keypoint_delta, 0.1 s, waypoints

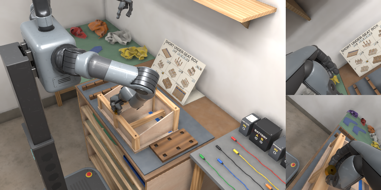R -138 1049 1169, 0 100 -1, -56 1 83, 18, tips 16 29 123, 25 66 125, 6 61 124, -13 42 57. L -95 685 1648, 1 100 0, -83 0 -55, 54, tips 17 13 122, 24 -58 126, 6 -57 124, -12 -33 68. Base. Camera 1196, 0 62 78, 100 -1 0

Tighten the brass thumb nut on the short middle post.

R499500500483500508518499493t504518495i499490497m500492497r500501500 L501501500503500502496500497t500499501i500500500m500500500r500499500 B500500500
